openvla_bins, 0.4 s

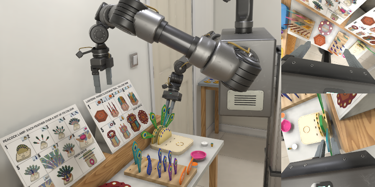R 170 107 1876, -24 96 -13, -81 -12 58, 20. L -148 -32 1247, 6 95 29, 27 -30 92, 110. Base. Camera 1571, -6 -95 -29

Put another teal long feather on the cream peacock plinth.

121 87 102 136 127 123 46 128 128 128 128 128 128 255 128 128 128
